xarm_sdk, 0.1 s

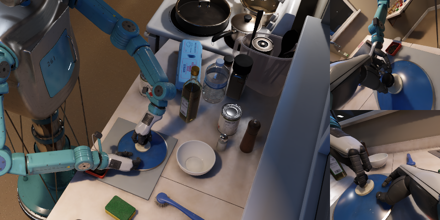R 481 -143 39, 17 76 -62, 98 -22 1, 10, tips 18 29 124, 16 64 124, 6 44 73. L 493 -79 78, 0 0 -100, 25 97 0, 11, tips -4 -29 125, 33 -66 126, 7 -44 72. Camera 814 -1000 1448, -16 61 -77, 94 33 6
right.set_servo_cartesian([481.1, -142.5, 38.6, 179.4, -51.7, 77.9])
right.set_gripper_position(86)
right.move_thumb(18.1, 29.2, 123.6)
right.move_index(16.3, 64.1, 124.4)
right.move_middle(6.5, 43.8, 72.7)
left.set_servo_cartesian([492.8, -78.9, 77.8, -179.9, 0.1, 165.3])
left.set_gripper_position(98)
left.move_thumb(-4.2, -28.8, 124.7)
left.move_index(32.8, -65.7, 125.7)
left.move_middle(6.6, -44.2, 71.5)

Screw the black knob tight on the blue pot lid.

right.set_servo_cartesian([479.7, -141.7, 32.2, 180.2, -51.0, 77.4])
right.set_gripper_position(122)
right.move_thumb(15.2, 26.5, 124.1)
right.move_index(15.4, 67.2, 125.3)
right.move_middle(6.5, 43.7, 72.8)
left.set_servo_cartesian([493.3, -79.0, 77.2, -179.9, 0.0, 165.2])
left.set_gripper_position(143)
left.move_thumb(-5.2, -24.8, 124.7)
left.move_index(33.8, -70.7, 125.7)
left.move_middle(6.5, -44.2, 71.6)
